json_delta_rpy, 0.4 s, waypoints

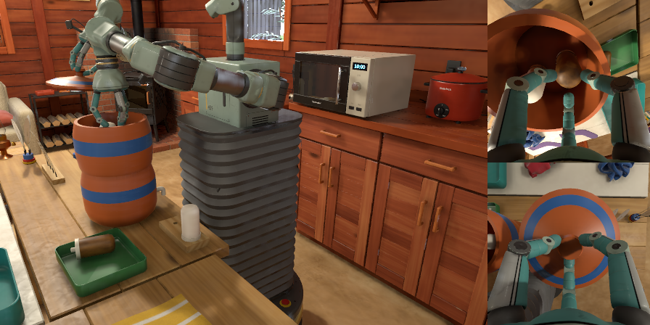R 476 -295 429, 54 2 -84, -39 -88 -27, 28, tips 0 -21 145, 20 13 146, -17 11 145. L 474 42 312, -1 8 -100, -11 99 8, 40, tips 0 28 147, 24 -14 147, -24 -14 146. Base. Camera 794 1104 579, -55 -76 -35, -81 59 0

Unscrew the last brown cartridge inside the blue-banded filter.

{"right": {"position": {"x": -0.3, "y": 0.6, "z": 1.0}, "rotation": {"roll": 0.0, "pitch": 0.0, "yaw": 0.8}, "grip": 0.09, "thumb": {"thumb_x": 1.0, "thumb_y": 23.0, "thumb_z": -12.0}, "index": {"index_x": -41.7, "index_y": -19.3, "index_z": -33.0}, "middle": {"middle_x": 40.0, "middle_y": -19.1, "middle_z": -36.0}}, "left": {"rotation": {"roll": -2.9, "pitch": 3.9, "yaw": -62.4}, "thumb": {"thumb_x": 0.0, "thumb_y": 0.2, "thumb_z": 0.3}, "index": {"index_x": 0.0, "index_y": -0.2, "index_z": 0.4}, "middle": {"middle_x": -0.1, "middle_y": 0.3, "middle_z": 0.3}}, "base": {"forward": 0.0, "left": -0.6, "turn_left": 0.0}}
